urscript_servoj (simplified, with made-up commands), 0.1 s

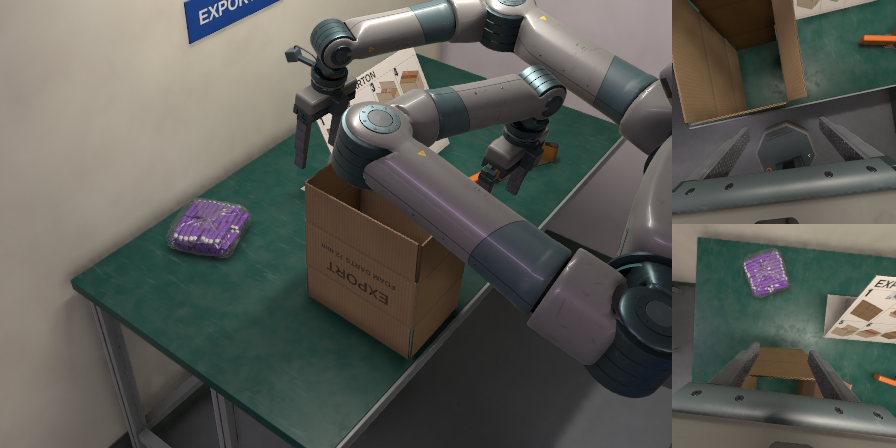R joints 102 24 -100 75 -87 83 64, 757 -155 315, 17 -4 -98, -23 -97 0, 90. L joints 104 -7 -88 115 93 -88 109, 379 -157 320, 17 -4 -98, -23 -97 0, 128. Torso joints 743. Base. Camera 99 956 1204, 37 -67 -64, -88 -48 0
right: servoj([1.7839, 0.4157, -1.7449, 1.3163, -1.5213, 1.4550, 1.1199])
right: rq_move(76)
left: servoj([1.8212, -0.1195, -1.5357, 2.0144, 1.6269, -1.5319, 1.9075])
left: rq_move(0)
set_torso([0.743])
set_base([0.000, 0.000, 0.0000])

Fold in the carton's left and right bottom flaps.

right: servoj([1.7641, 0.4482, -1.7563, 1.4317, -1.5507, 1.4252, 1.1991])
left: servoj([1.7872, -0.1250, -1.5946, 2.0004, 1.5365, -1.5060, 1.9096])
set_base([0.000, 0.000, -0.0003])
